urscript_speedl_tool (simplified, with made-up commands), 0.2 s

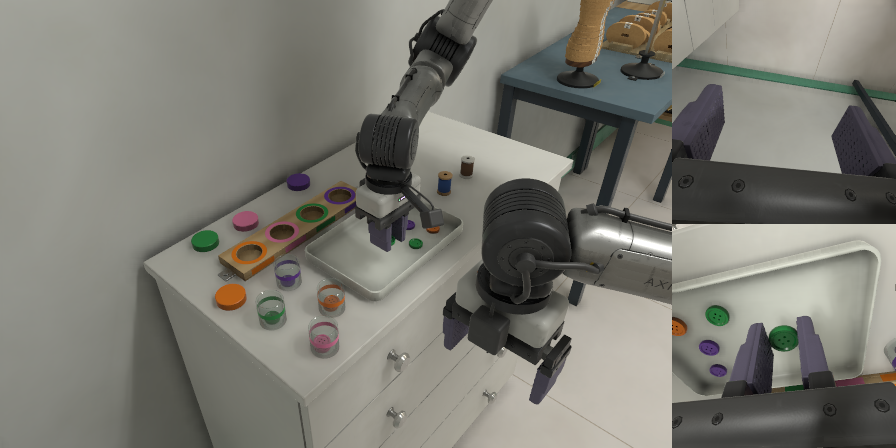R 57 550 684, 0 100 0, -72 0 -69, 24. L 152 477 375, 0 100 0, 72 0 -69, 94. Base. Camera 618, -3 61 79, 100 5 0

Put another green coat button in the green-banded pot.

right: speedl(in_tool([-0.043, 0.210, -0.028, 0.00, 0.00, 0.00]), a=5)
right: rq_move(196)
left: speedl(in_tool([0.000, 0.000, 0.000, 0.00, 0.00, 0.00]), a=5)
left: rq_move(0)
set_base([0.000, 0.000, 0.00])
